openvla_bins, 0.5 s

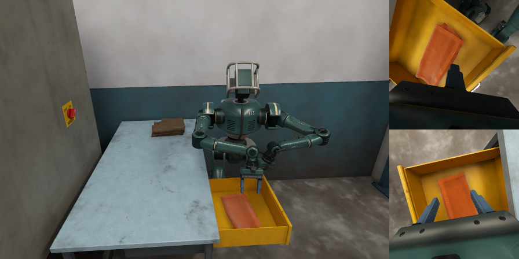R 290 323 1271, -6 100 5, -99 -6 -9, 75. L 375 284 1445, -34 86 38, 85 11 51, 0. Base. Camera 1686, -1 -91 -41

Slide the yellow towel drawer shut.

80 102 135 132 130 123 175 162 130 112 149 70 131 0 128 128 128
